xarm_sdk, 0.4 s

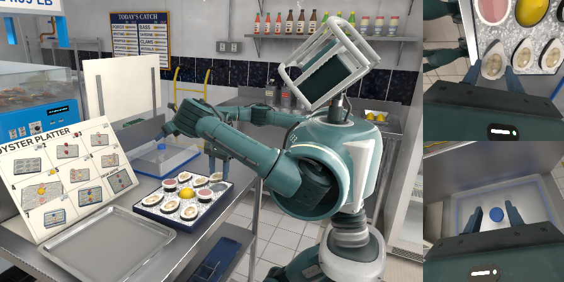R 765 -173 120, 75 0 -66, 0 -100 0, 50. L 396 -31 82, 0 1 -100, 97 -24 0, 52. Base. Camera -37 861 576, 43 -83 -34, -88 -47 2
right.set_servo_cartesian([765.2, -173.3, 119.7, -179.9, -48.7, -0.1])
right.set_gripper_position(387)
left.set_servo_cartesian([396.4, -31.0, 82.2, -179.9, -0.4, 75.9])
left.set_gripper_position(402)
base.move(0.0, 0.0, 0.0)

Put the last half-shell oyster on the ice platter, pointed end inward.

right.set_servo_cartesian([764.9, -172.6, 119.3, -179.9, -48.8, -0.1])
left.set_servo_cartesian([395.3, -32.6, 80.0, -179.9, -0.2, 75.9])
left.set_gripper_position(356)
base.move(-0.2, 0.0, 0.0)
